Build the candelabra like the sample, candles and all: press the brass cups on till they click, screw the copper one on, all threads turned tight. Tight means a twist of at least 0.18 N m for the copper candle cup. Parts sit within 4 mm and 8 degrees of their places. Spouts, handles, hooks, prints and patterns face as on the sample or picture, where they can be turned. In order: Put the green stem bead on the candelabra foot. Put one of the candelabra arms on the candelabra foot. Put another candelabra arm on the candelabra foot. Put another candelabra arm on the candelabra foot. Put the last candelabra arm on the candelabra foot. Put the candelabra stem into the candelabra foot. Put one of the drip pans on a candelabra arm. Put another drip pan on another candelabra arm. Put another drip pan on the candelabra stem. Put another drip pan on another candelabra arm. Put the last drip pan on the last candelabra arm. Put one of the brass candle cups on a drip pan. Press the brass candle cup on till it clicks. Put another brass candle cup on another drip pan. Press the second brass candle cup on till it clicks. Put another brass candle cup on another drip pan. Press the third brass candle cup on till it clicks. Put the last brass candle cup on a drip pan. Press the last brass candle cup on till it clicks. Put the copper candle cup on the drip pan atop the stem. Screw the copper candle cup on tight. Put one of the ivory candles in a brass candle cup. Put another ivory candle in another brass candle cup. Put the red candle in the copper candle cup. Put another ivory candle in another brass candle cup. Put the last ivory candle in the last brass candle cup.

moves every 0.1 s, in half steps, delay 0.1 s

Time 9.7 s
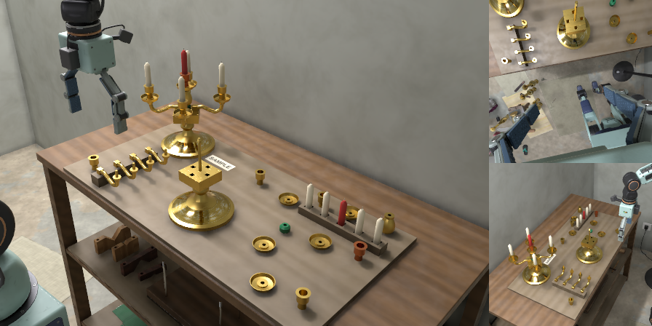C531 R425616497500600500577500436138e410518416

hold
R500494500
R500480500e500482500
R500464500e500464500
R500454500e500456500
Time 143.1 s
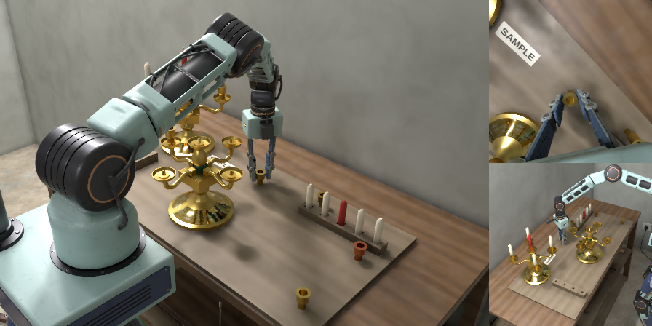C531 R514685561500600500597500526029e494572488

hold
hold
hold
R500496500
R500480500500504500500
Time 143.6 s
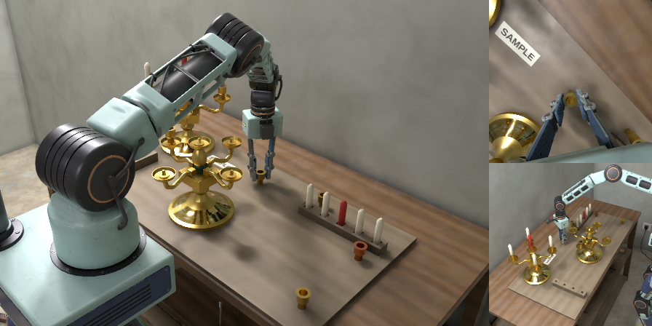C531 R514685561500600500597500526028e494572488

R500460500500508500500
R500430500499514502500
R500406500499520502500
R500388500499524502500
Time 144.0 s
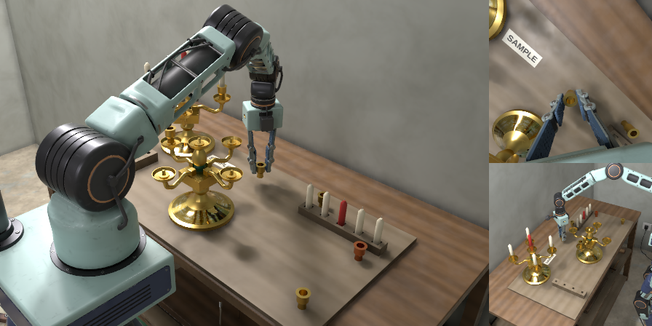C531 R514677561499600500598501520028e493566486

R498388499497524500500
R490388494497524500500
R476394485499524502500
R458406470499524502500
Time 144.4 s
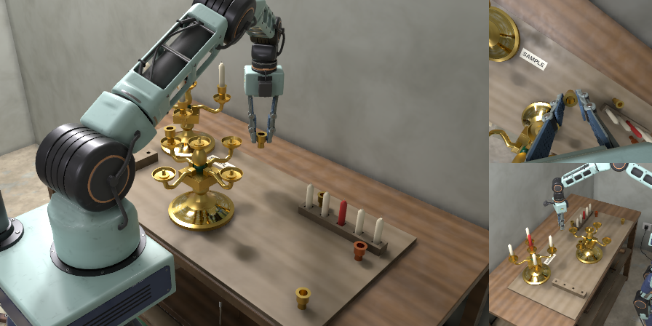C531 R513653560499600499600501502028e489553482

R441420458497524503500
R432442453496524502500e471430457
R435464453496522502500
R452498464499516502500
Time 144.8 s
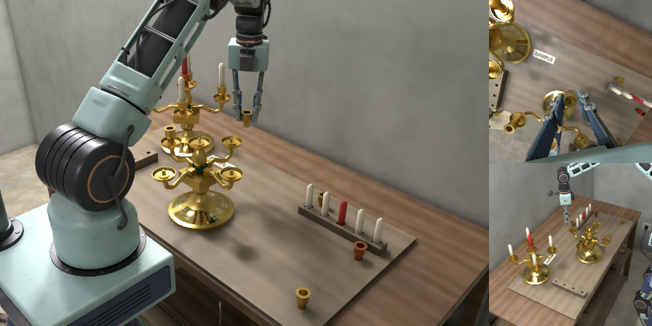C531 R502635553498600499599501484028e483537474

R470526480499512502500
R486534491499508502500
R496524499499504502500
R500510500
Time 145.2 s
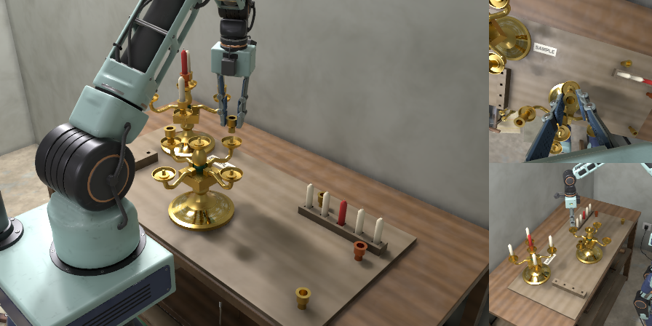C531 R494638548498600498597502474028e480532471

hold
hold
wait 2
R501506498
R501514496500498497500
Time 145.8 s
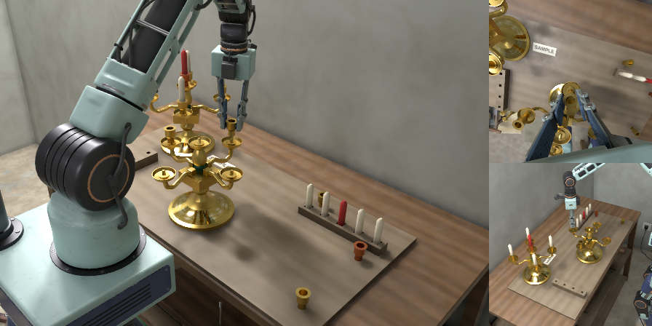C531 R494640548497600498597502474028e480533471

R501518496
R500516500
R500508500
hold
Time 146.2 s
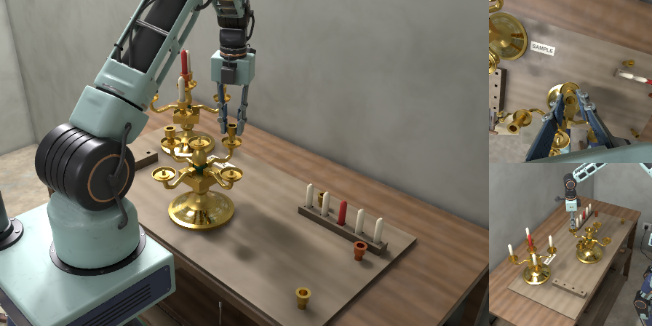C531 R494643547499600498597501475028e480534472

hold
hold
R500506500
R500510500
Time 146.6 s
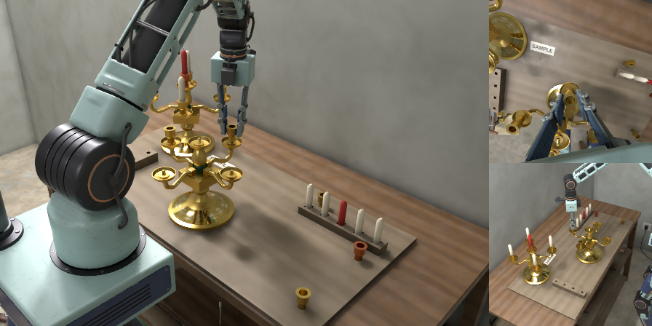C531 R494643547498600498597501475028e480534472

R500508500
R500502500500500500511
hold
hold
